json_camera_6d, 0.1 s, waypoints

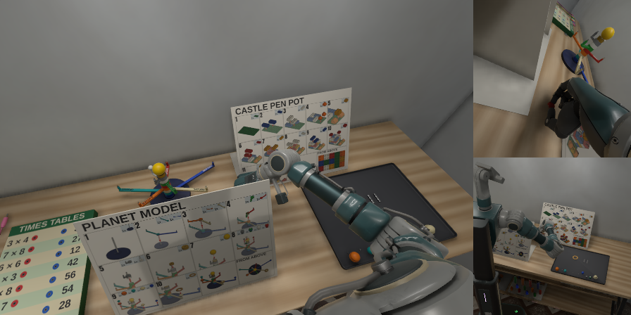R 31 152 769, 1 65 76, -100 3 -1, 2, tips 17 34 106, 19 58 108, 7 44 68, -10 41 61, -21 40 55. Base. Head -24 50. Camera 706, 0 -64 -77
{"arm": {"position": [0.031, 0.152, 0.769], "rotation": [0.028, 0.763, -0.646, -1.000, 0.028, -0.010], "gripper": 0.002, "thumb": [0.017, 0.034, 0.106], "index": [0.019, 0.058, 0.108], "middle": [0.007, 0.044, 0.068], "ring": [-0.010, 0.041, 0.061], "little": [-0.021, 0.040, 0.055]}, "base": [0.000, 0.000, 0.000], "head": [-0.419, 0.872]}

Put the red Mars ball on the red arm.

{"arm": {"position": [0.072, 0.157, 0.762], "rotation": [0.028, 0.760, -0.650, -1.000, 0.028, -0.010], "gripper": 0.000, "thumb": [0.017, 0.035, 0.105], "index": [0.019, 0.056, 0.107], "middle": [0.007, 0.044, 0.068], "ring": [-0.010, 0.040, 0.062], "little": [-0.021, 0.040, 0.055]}, "base": [0.000, 0.000, -0.001], "head": [-0.423, 0.872]}
